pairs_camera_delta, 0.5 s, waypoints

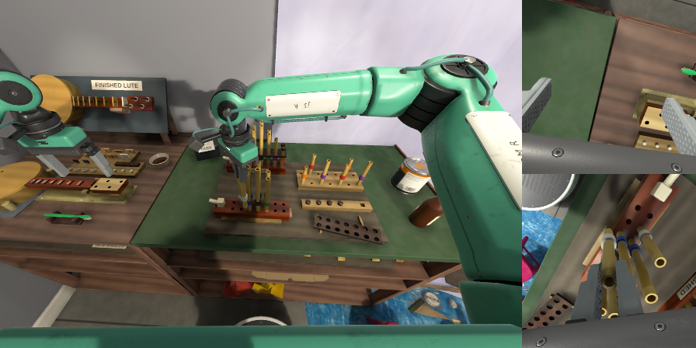R -57 5 499, 1 71 70, -63 -54 56, 14. L -468 -7 469, 0 72 70, -100 0 -1, 110. Base. Camera 1524, 0 -72 -70

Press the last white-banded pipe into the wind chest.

R: position x=-19 y=+6 z=+54 rotation rx=-0.1 ry=-2.8 rz=-2.1 grip=-14 | L: position x=+1 y=+0 z=+0 rotation rx=+0.1 ry=+0.0 rz=+0.0 | base forward=+0 left=+0 turn_left=+0.0
